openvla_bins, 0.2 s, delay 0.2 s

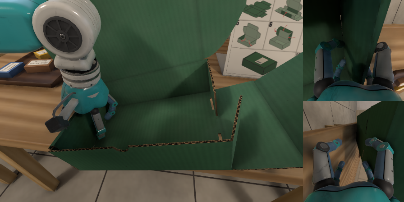R 187 51 277, -96 14 26, -12 -99 9, 74, tips 0 -44 124, 44 0 123, 0 44 123, -44 0 123. L -140 51 345, -15 71 68, -78 34 -53, 58, tips 0 34 123, 36 0 121, 0 -38 122, -34 0 123. Base. Head 7 42. Camera 1050, 0 -74 -67

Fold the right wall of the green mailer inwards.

144 141 113 153 121 121 151 128 128 128 128 128 128 128 128 128 128 128 128 128 128 128 128 128 128 163 128 128 128 130 128 128 128 126 128 128 128 128 128 128 128 128 128
